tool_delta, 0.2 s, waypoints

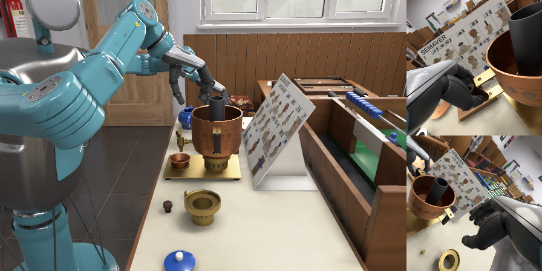R -31 222 753, 8 100 3, 95 -8 31, 37, tips 15 21 124, 24 73 125, 7 73 125. L 41 372 1072, 5 98 -21, -100 6 2, 15, tips 15 -32 124, 24 -62 125, 6 -62 124. Base. Camera 529, 0 40 92, 100 1 0

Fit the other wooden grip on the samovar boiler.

R500500500500500500501t500500500i500500500 L500500503500500500485t502488496i499507498m500505498 B500500500
